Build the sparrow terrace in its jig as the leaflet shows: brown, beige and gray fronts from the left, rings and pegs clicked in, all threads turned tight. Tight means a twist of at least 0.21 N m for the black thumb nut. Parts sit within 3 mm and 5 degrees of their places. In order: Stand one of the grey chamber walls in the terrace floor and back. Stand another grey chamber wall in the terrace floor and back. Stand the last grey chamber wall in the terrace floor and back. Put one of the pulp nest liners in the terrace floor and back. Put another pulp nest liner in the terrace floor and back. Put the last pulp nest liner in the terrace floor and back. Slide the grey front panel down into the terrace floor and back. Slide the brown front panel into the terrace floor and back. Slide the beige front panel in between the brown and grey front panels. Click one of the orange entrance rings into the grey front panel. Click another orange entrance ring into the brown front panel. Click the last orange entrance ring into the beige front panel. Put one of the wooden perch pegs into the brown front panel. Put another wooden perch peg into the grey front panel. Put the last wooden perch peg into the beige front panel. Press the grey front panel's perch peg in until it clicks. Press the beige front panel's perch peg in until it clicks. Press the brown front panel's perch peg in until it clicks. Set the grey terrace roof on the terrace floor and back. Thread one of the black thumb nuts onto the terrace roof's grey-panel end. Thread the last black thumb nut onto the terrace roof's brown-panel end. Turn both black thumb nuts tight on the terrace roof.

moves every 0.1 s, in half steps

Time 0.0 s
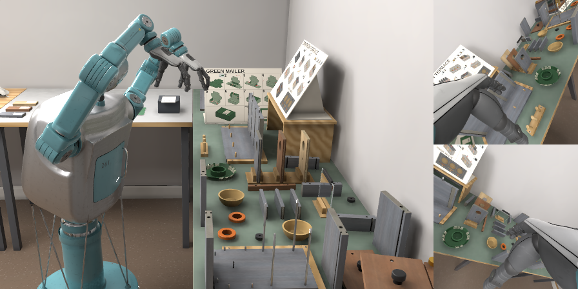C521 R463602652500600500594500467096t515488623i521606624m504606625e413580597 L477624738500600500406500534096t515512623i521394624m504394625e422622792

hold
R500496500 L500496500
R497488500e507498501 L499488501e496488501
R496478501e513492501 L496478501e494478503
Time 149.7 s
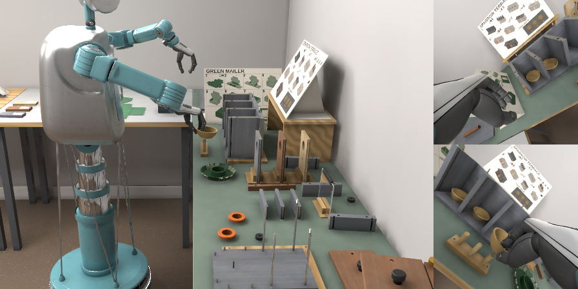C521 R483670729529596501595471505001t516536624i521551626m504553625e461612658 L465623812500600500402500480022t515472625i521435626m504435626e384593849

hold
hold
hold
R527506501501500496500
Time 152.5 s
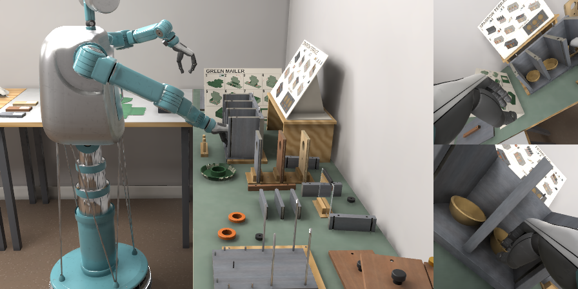C521 R522689731539592503592461504001t516536624i521551626m504553625e458618668 L465623812500600500402500480022t515472625i521435626m504435626e384594849

Rt500499500i500500499m500501500
Rt500499500i500501500
Rt500498500i500505501m500503500
Rt500499499i500505500m500503500
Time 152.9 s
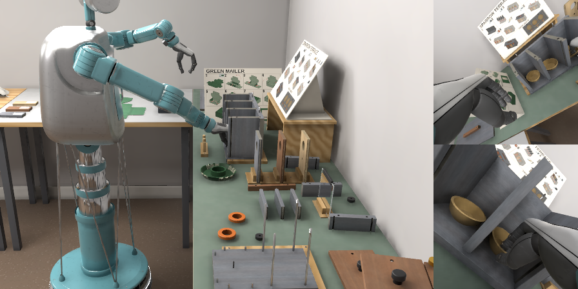C521 R522689731539592503592461504004t515533625i521550626m504554625e458618668 L465623812500600500402500480022t515472625i521435626m504435626e384594849

Rt500495499i501511500m500507500
Rt500492500i500519500m500510500
Rt500494500
Rt500498500i500507499
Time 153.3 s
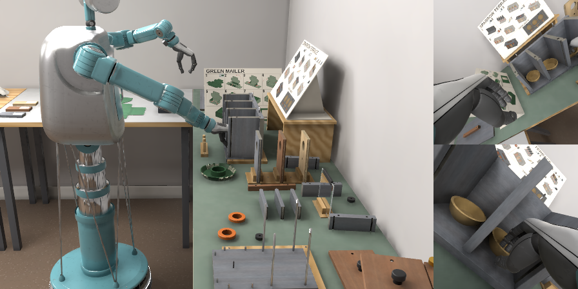C521 R522689731539592503592461504023t515527624i521566626m504564625e458618668 L465623812500600500402500480022t515472625i521435626m504435626e384594849

Rt500501500
Rt500502500
hold
Ri500499500
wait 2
R499500501500500503500
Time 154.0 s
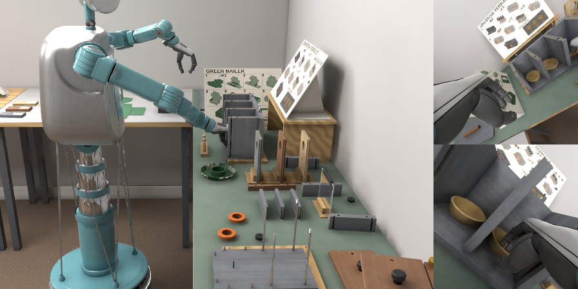C521 R522689731539592503592461504022t515528624i521565625m504565625e458618668 L465623812500600500402500480022t515472625i521435626m504435626e384594849

R497498503499500507500
R497498503497500508500
R496498501497502508500
R494498503499502510500
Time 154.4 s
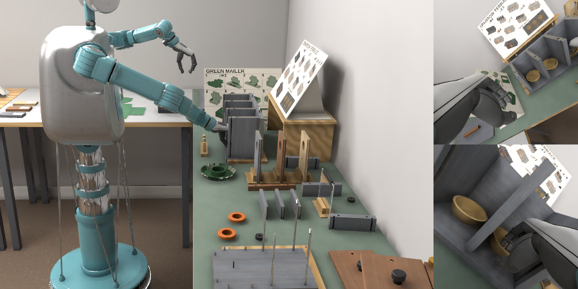C521 R521689731534594502594466504022t515528624i521565625m504565625e458617668 L465623812500600500402500480022t515472625i521435626m504435626e384594849

R496498504499500510500
hold
hold
hold
Rt500504500i500496500m500495500
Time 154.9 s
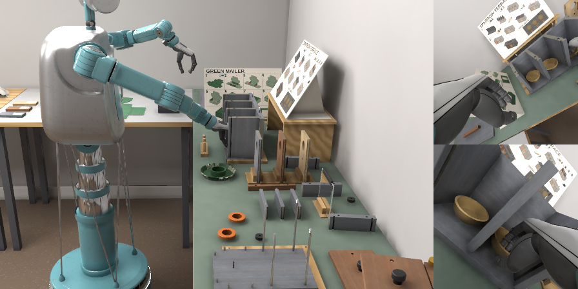C521 R521688732530595501595470504022t515528624i521565625m504565625e459616669 L465623812500600500402500480022t515472625i521435626m504435626e384594849

hold
Rt500504500i500496500m500495500
Rt500504500i500495500m500495500
Rt500504500m500495500
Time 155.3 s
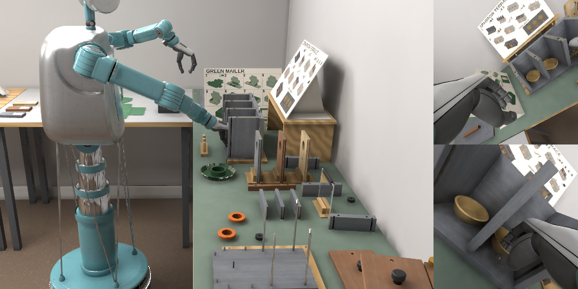C521 R521688732530595501595470504012t515533624i521560625m504560625e459617669 L465623812500600500402500480022t515472625i521435626m504435626e384594849

Rt500504500i500495500m500495500
Rt500504500i500495500m500495500
Rt500504500i500495500m500495500
Rt500504500i500495500m500499500
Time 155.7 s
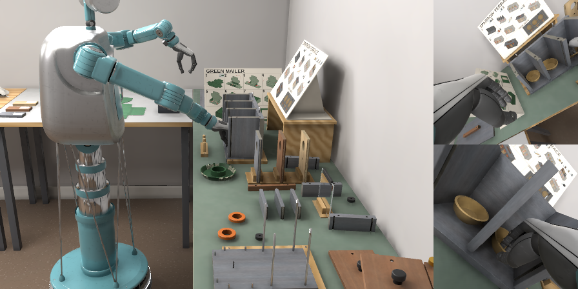C521 R521688732530595501595470504003t515537625i521555626m504554626e459617669 L465623812500600500402500480022t515472625i521435626m504435626e384594849

Rt500502499i500498499m501499499
Rt500507497i499497498m501498498
hold
Rt500507498i499496499m500496499
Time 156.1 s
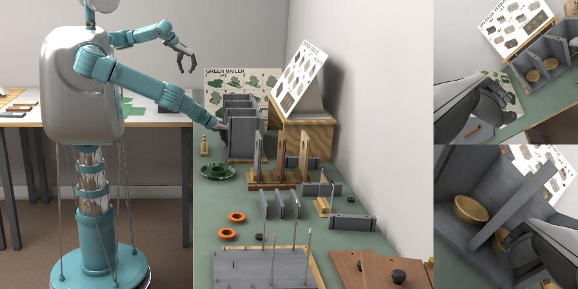C521 R521689731530595501595470504002t515538624i521554625m504554625e459617669 L465623812500600500402500480022t515472625i521435626m504435626e384594849

R501496499
R503494497
R506492494
R506494494
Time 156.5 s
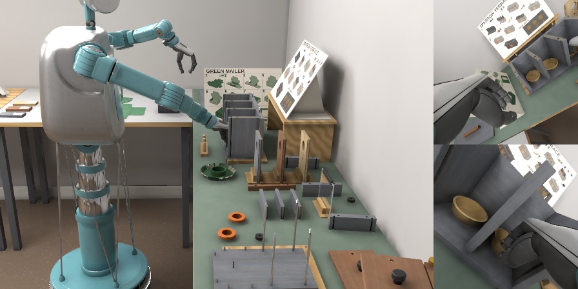C521 R521688731530595501595470504001t515537624i521554626m504553626e459616668 L465623812500600500402500480022t515472625i521435626m504435626e384594849

hold
hold
hold
R500500503500500497500
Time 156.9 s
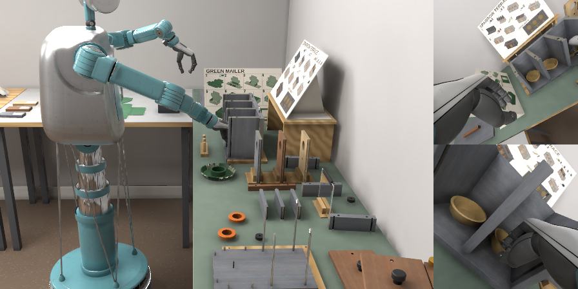C521 R522687731530595501595470504001t515537624i521554626m504553626e459616668 L465623812500600500402500480022t515472625i521435626m504435626e384594849

R501502504499500493500
R501504507499500490500
R501504507499500490500
R500504506499500493500
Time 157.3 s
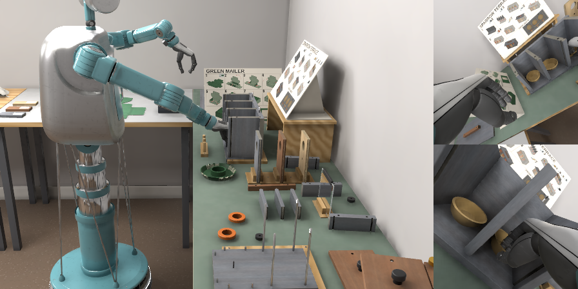C521 R522688732536593500593465505001t515537624i521554626m504553626e458617670 L465623813500600500402500480022t515472625i521435626m504435626e384594849

R501506501500500494500
hold
hold
hold
Rt500503499i500498499m500499499
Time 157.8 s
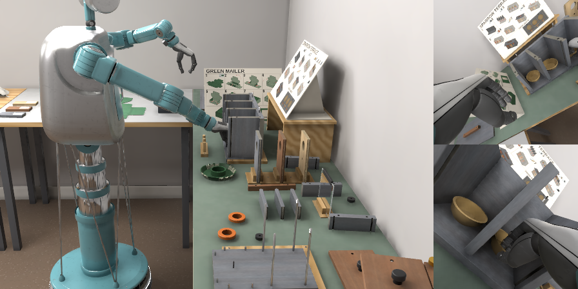C521 R522688732538593500592462505001t515537624i521554626m504553626e458618670 L465623812500600500402500480022t515472625i521435626m504435626e384594849

Rt500500501i500499500m500499500
Rt500499500i500501500m500501500
Rt500499500i500502500m500502500
Rt500498499i500503500m500503500
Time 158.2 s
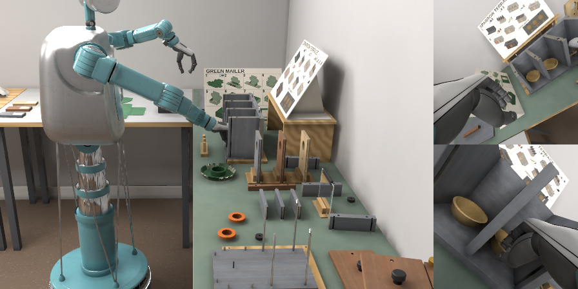C521 R522688732538593500592462505005t515536625i521555626m504555626e458618670 L465623812500600500402500480022t515472625i521435626m504435626e384594849

Rt500497500i500503500m500503500
Rt500492500i500509500m500510500
Ri500509500
Rt500496500
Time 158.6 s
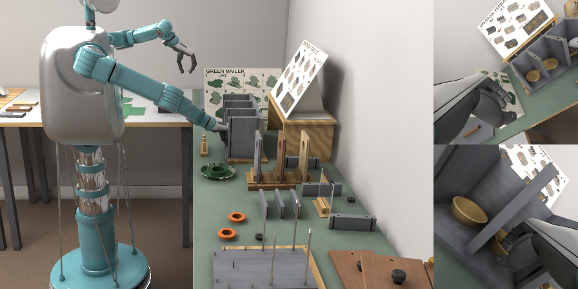C521 R522688732538593500592462505020t515529625i521564626m504564626e458618670 L465623812500600500402500480022t515472625i521435626m504435626e384594849

hold
hold
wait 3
R500500500500500506500
R500500497501500510500
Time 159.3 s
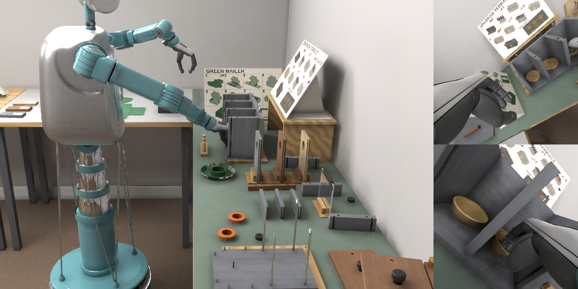C521 R522688732535594501593465505022t515529625i521566626m504565626e458618670 L465623812500600500402500480022t515472625i521435626m504435626e384594849

R499500496501500513500
R499500496501500513500
hold
hold
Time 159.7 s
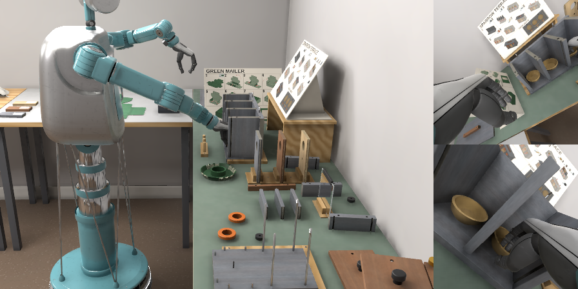C521 R522688731529596501596471504022t515529625i521566626m504565626e459617669 L465623812500600500402500480022t515472625i521435626m504435626e384594849

hold
Rt500506500i500494500m500494500
hold
Rt500506500i500493500m500494500
Rt500505500i500493500m500493500
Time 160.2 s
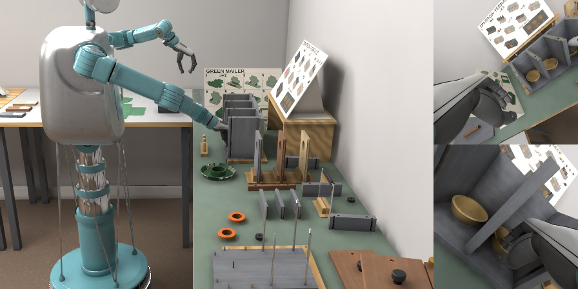C521 R522688731529596501595471504010t515534625i521559626m504559626e459617669 L465623812500600500402500480022t515472625i521435626m504435626e384594849

Rt500505500i500493500m500494500
Rt500505500i500493499m500493499
Rt500505500i500494499m500495499
Rt500504499i500496499m500498499
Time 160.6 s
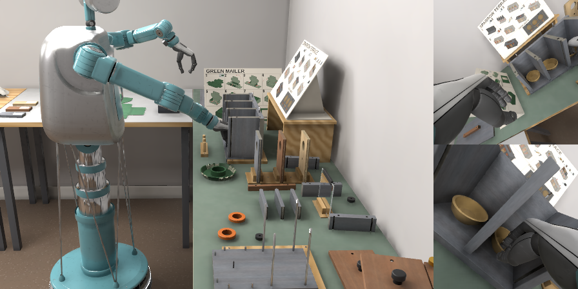C521 R522688731529596501595471504002t515537625i521554626m504553626e459617669 L465623812500600500402500480022t515472625i521435626m504435626e384594849

Rt501508497i500495498m500498499
hold
hold
R499496499
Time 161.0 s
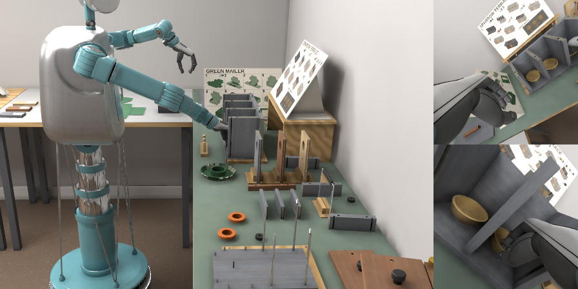C521 R522688731529596501596471504001t516538625i521553626m504554626e459617669 L465623812500600500402500480022t515472625i521435626m504435626e384594849

R499494499
R500492497
R499494496
hold
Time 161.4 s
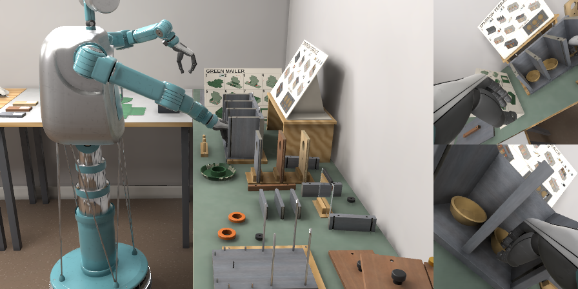C521 R522687731529596501596471504001t516538625i521554626m504554626e459616668 L465623812500600500402500480022t515472625i521435626m504435626e384594849

hold
hold
R501502501500500497500
R501502504500500494500e499498510
R501504504499500493500e499500513
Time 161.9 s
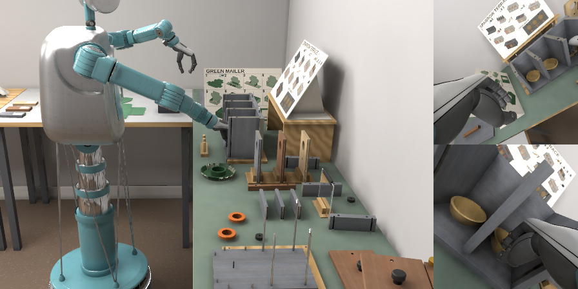C521 R522687731531595501595469504001t516538625i521554626m504554626e459616668 L465623812500600500402500480022t515472625i521435626m504435626e384593849

R503502503499502493500
R500506503500500494500
R501506501
R500504500499500499500
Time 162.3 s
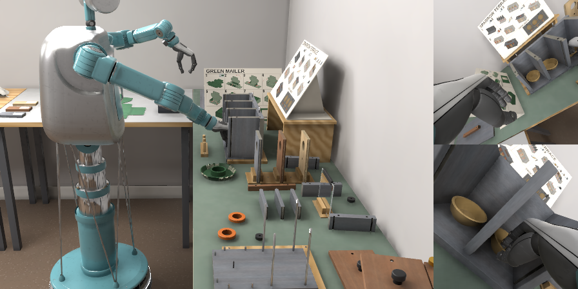C521 R522688731535594501594465504001t516538625i521554626m504554626e458617670 L465623812500600500402500480022t515472625i521435626m504435626e384594849

hold
hold
hold
Rt500503499i500498499m500499499
Rt500501500i500499500m500499500
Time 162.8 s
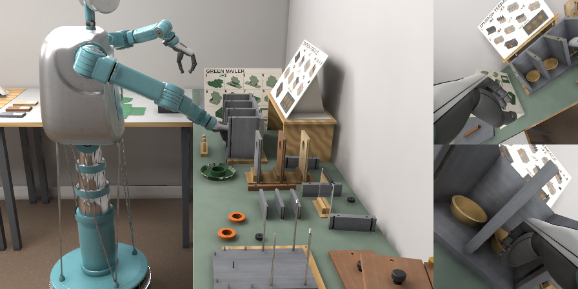C521 R522688731535594500594465504002t515537625i521554626m504554626e458617670 L465623812500600500402500480022t515472625i521435626m504435626e384594849

Rt500499500i500501500m500501500
Rt500498500i500502500m500502500
Rt500498500i500502500m500503500
Rt500497500i500503500m500503500
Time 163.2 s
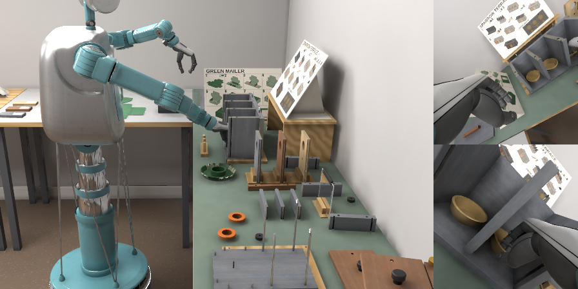C521 R522688731535594500594465504006t515535625i522556626m504556626e458617670 L465623812500600500402500480022t515472625i521435626m504435626e384594849

Rt500492500i500509500m500509500
Ri500509499m500509499
Rt500495500
hold
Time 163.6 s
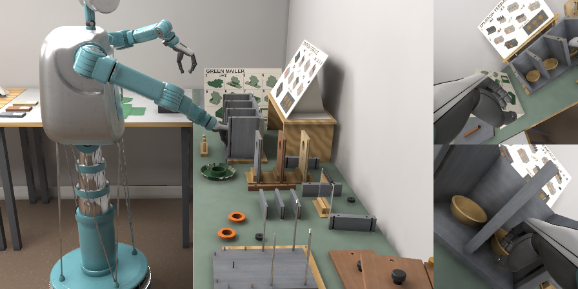C521 R522688731535594500594465504022t515528625i522565625m504565625e458617670 L465623812500600500402500480022t515472625i521435626m504435626e384594849

hold
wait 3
R492474500
R479448499
R449436497
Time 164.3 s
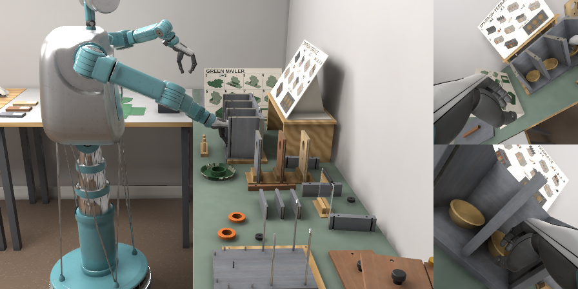C521 R520683731535594500593465504023t515528625i522565625m504566625e460615667 L465623813500600500402500480022t515472625i521435626m504435626e384594849

R421440497e516472462
R407444497e511474469
R408450496e509480477
R424460497e504488487
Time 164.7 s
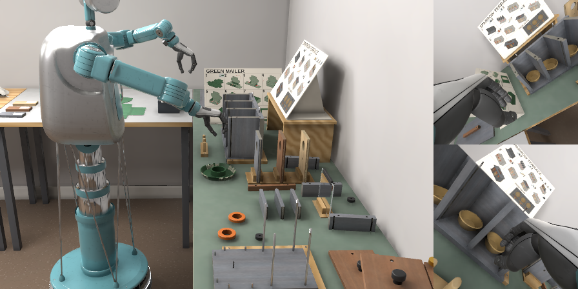C521 R503671731535594501593465505023t515528625i522565625m504566625e462609660 L465623813500600500402500480022t515472625i521435626m504435626e384593849

R443472497e503494494
R470484499e501496499
hold
R499500501
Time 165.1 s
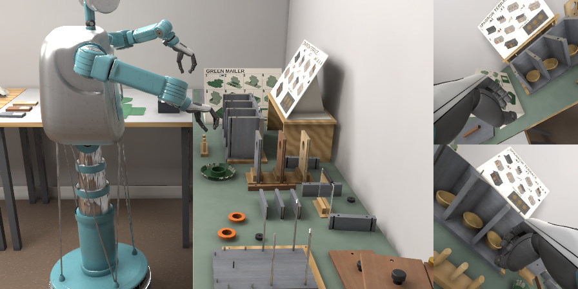C521 R495667730535594500593465504023t515528625i522565625m504566625e463609659 L465623813500600500402500480022t515472625i521435626m504435626e384594849

hold
hold
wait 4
Rt500499500i500502501
Rt499491502i500512503m501506502
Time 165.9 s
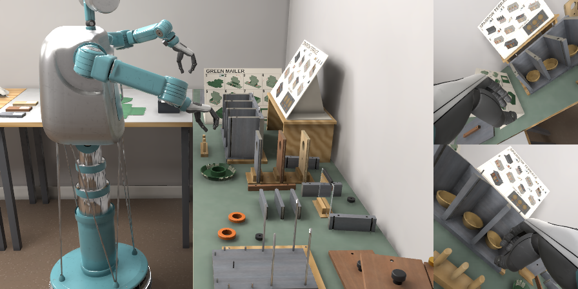C521 R495667730535594500594465504023t515528625i522566625m504566625e463609659 L465623812500600500402500480022t515472625i521435626m504435626e384594849

Rt499476502i501523503m501520503
Rt500466499i502533499m502532501
Rt501469496i502526497m502532498
Ri501518496m502522497
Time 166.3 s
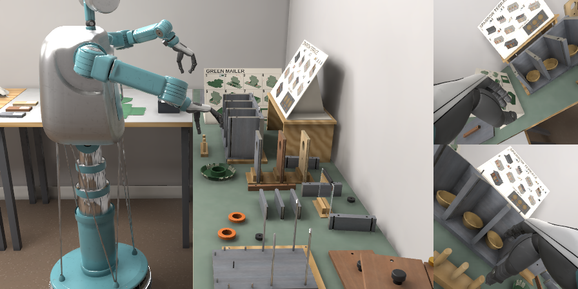C521 R495667730535594500594465504091t515494624i523601626m506599626e463609659 L465623812500600500402500480022t515472625i521435626m504435626e384594849

Rm501511498
hold
hold
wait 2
R500472500t500511502i500495501m500494500
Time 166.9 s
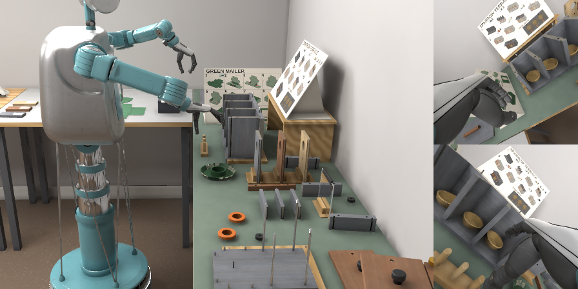C521 R495667730535594500594465504096t515488623i524606624m506606625e463609659 L465623812500600500402500480022t515472625i521435626m504435626e384594849

R500442500t500517502i500489501m500489500
R504414496t500517501i500488501m500488500e514452486
R511404486501500501500t500512500i500488500m500488500e514442477
R530420462501500507500t500511500i500489500m500488500
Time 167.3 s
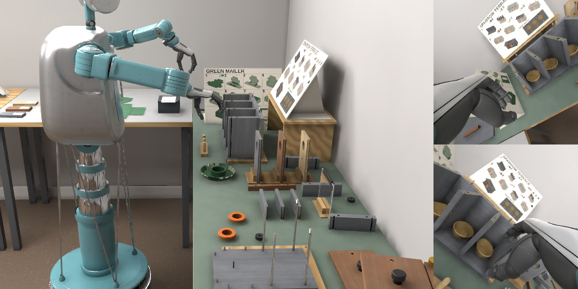C521 R497649728534594501594466504069t516507624i523591626m506591625e465600656 L465623813500600500402500480022t515472625i521435626m504435626e384594849

R551448435500500511500t500513500i500489500m500488500
R565472418500500514500t500514500i500489500m500488500
R571486412500500514500t500511500i500489500m500488500e487472417
R572494411499500516500t500508500i500488500m500488500e483474424
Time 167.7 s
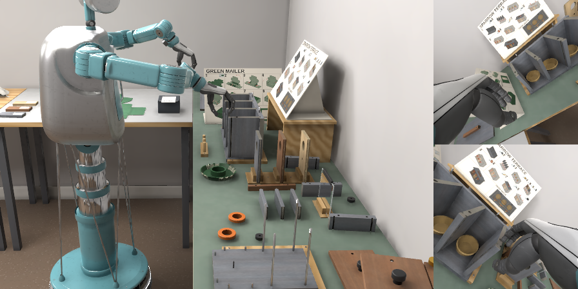C521 R510644711525597501597475505040t515522625i523577626m506576625e464593639 L465623812500600500402500480022t515472625i521435626m504435626e384594849

R571496412499500516500t500502500i500490500m500493500e480480432
R569496411501500516500t500503500i500494500m500495500e480484441
R571496410500500514500i500499500m500499500e482484450
R572494411500500514500t500506498i500498499m500497499e483486460
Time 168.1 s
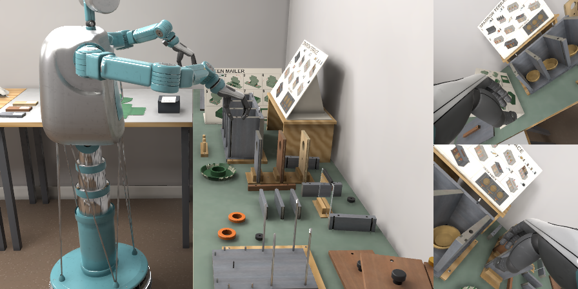C521 R524643692513599500599487505030t515525625i523570626m506570625e460589627 L465623812500600500402500480022t515472625i521435626m504435626e384594849

R571494412500500514500t500501500i500498500m500499500e489488475
R569496414500500514500i500499500m500499500e493490484
R567496417500500514500
R554496432500500511500
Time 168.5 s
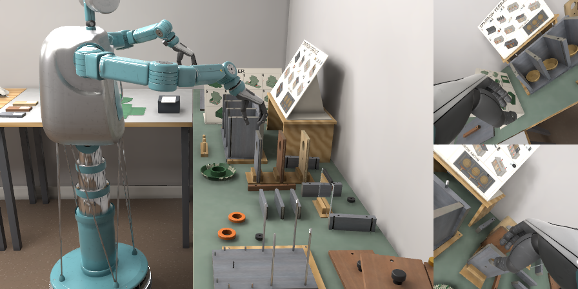C521 R538642675503600501600497505028t515526625i523568625m506569625e459587623 L465623812500600500402500480022t515472625i521435626m504435626e384594849

R538496451499500507500
R520500475
R506500492500500500500
R500500500
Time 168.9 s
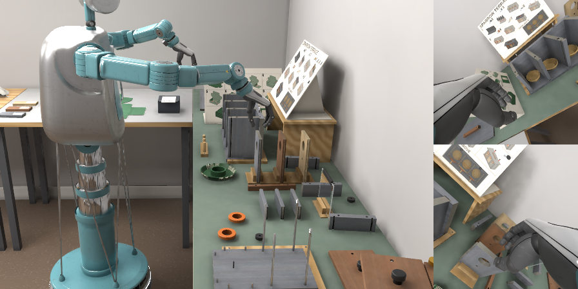C521 R542642670500600501600500505028t515526625i523568625m506569625e459587624 L465623813500600500402500480022t515472625i521435626m504435626e384594849

R500500500
hold
R500512500
R500532500499500501500
R501548499
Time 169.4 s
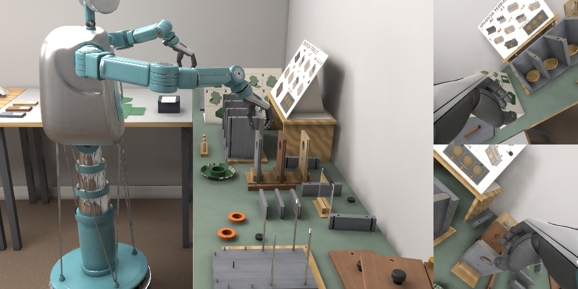C521 R542646670500600500600500505028t515526625i523568625m506569625e459588624 L465623812500600500402500480022t515472625i521435626m504435626e384594849

R503554500
R501552499
R501542499
R500528500
